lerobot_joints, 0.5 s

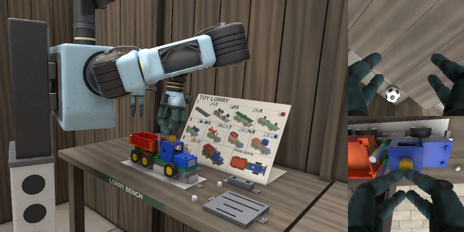R joints 111 35 -104 125 -69 82 -20, 313 -80 169, -14 -4 -99, 27 -96 0, 0, tips 19 -10 131, 19 6 131, -19 8 131, -19 -8 131. L joints 87 87 -83 128 -87 94 -73, 363 331 160, 0 0 -100, -41 -91 0, 70, tips 18 43 131, 19 -43 131, -19 -43 131, -19 43 131. Torso joints 649. Base. Camera -141 -899 389, 49 85 -18, 87 -49 4
{"right_j1.pos": 111.1, "right_j2.pos": 34.8, "right_j3.pos": -103.7, "right_j4.pos": 125.2, "right_j5.pos": -68.9, "right_j6.pos": 81.9, "right_j7.pos": -19.9, "right_grip.pos": 0, "right_thumb_x.pos": 18.6, "right_thumb_y.pos": -10.0, "right_thumb_z.pos": 130.8, "right_index_x.pos": 18.6, "right_index_y.pos": 5.5, "right_index_z.pos": 131.4, "right_middle_x.pos": -18.6, "right_middle_y.pos": 7.7, "right_middle_z.pos": 131.1, "right_ring_x.pos": -18.6, "right_ring_y.pos": -7.8, "right_ring_z.pos": 131.1, "left_j1.pos": 87.3, "left_j2.pos": 86.9, "left_j3.pos": -82.5, "left_j4.pos": 127.8, "left_j5.pos": -87.0, "left_j6.pos": 93.7, "left_j7.pos": -73.2, "left_grip.pos": 62, "left_thumb_x.pos": 18.4, "left_thumb_y.pos": 43.1, "left_thumb_z.pos": 130.8, "left_index_x.pos": 18.6, "left_index_y.pos": -42.9, "left_index_z.pos": 131.1, "left_middle_x.pos": -18.6, "left_middle_y.pos": -42.7, "left_middle_z.pos": 131.2, "left_ring_x.pos": -18.6, "left_ring_y.pos": 43.1, "left_ring_z.pos": 131.1, "t1.pos": 649.4, "forward.pos": 0.0, "left.pos": 0.0, "turn_left.pos": 0.0}

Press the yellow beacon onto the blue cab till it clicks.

{"right_j1.pos": 110.2, "right_j2.pos": 34.6, "right_j3.pos": -104.6, "right_j4.pos": 125.2, "right_j5.pos": -70.2, "right_j6.pos": 81.1, "right_j7.pos": -19.9, "right_grip.pos": 0, "right_thumb_x.pos": 18.6, "right_thumb_y.pos": -4.7, "right_thumb_z.pos": 129.4, "right_index_x.pos": 18.6, "right_index_y.pos": -1.2, "right_index_z.pos": 128.9, "right_middle_x.pos": -18.6, "right_middle_y.pos": -0.2, "right_middle_z.pos": 128.7, "right_ring_x.pos": -18.6, "right_ring_y.pos": 0.5, "right_ring_z.pos": 128.8, "left_j1.pos": 87.3, "left_j2.pos": 86.9, "left_j3.pos": -82.5, "left_j4.pos": 127.8, "left_j5.pos": -87.1, "left_j6.pos": 93.7, "left_j7.pos": -73.2, "left_grip.pos": 63, "left_thumb_x.pos": 18.4, "left_thumb_y.pos": 43.2, "left_thumb_z.pos": 130.8, "left_index_x.pos": 18.6, "left_index_y.pos": -43.7, "left_index_z.pos": 131.0, "left_middle_x.pos": -18.6, "left_middle_y.pos": -43.6, "left_middle_z.pos": 131.1, "left_ring_x.pos": -18.6, "left_ring_y.pos": 44.3, "left_ring_z.pos": 131.1, "t1.pos": 649.4, "forward.pos": -0.1, "left.pos": -0.2, "turn_left.pos": 0.0}
